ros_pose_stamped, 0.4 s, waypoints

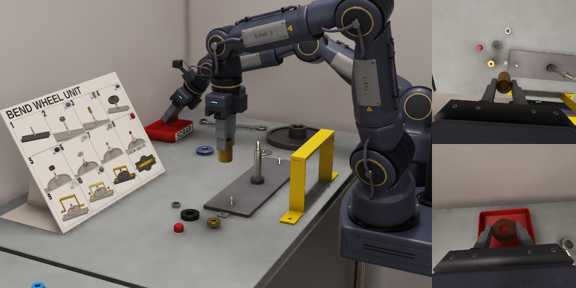R 814 -178 927, 64 3 -77, 3 -100 -1, 51. L 391 285 1044, 0 1 -100, 0 -100 -1, 31. Base. Camera -227 1544 1527, 43 -84 -33, -89 -45 -1
right_pose: {position: {x: 0.8136, y: -0.1784, z: 0.9265}, orientation: {x: -0.940, y: -0.014, z: -0.342, w: 0.008}}
right_gripper: {position: 0.0505}
left_pose: {position: {x: 0.3912, y: 0.2847, z: 1.0440}, orientation: {x: -1.000, y: -0.002, z: -0.001, w: 0.003}}
left_gripper: {position: 0.0314}
base: {forward: 0.0000, left: 0.0000, turn_left: 0.000}

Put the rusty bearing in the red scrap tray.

right_pose: {position: {x: 0.8223, y: -0.1781, z: 0.8833}, orientation: {x: -0.939, y: -0.014, z: -0.345, w: 0.009}}
right_gripper: {position: 0.0417}
left_pose: {position: {x: 0.3907, y: 0.2848, z: 1.0448}, orientation: {x: -1.000, y: -0.005, z: -0.002, w: 0.003}}
left_gripper: {position: 0.0218}
